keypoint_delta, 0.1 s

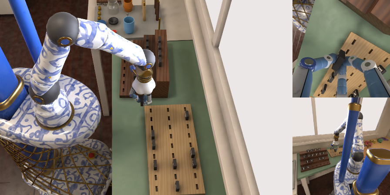R -3 1073 758, -2 100 0, 100 2 3, 7, tips 0 -17 146, 6 6 144, -6 6 144. Base. Camera 1218, 1 81 58, 100 -1 0

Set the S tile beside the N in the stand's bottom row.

R486498558503499500490499500t500513494i490492493m509492494 B500500500
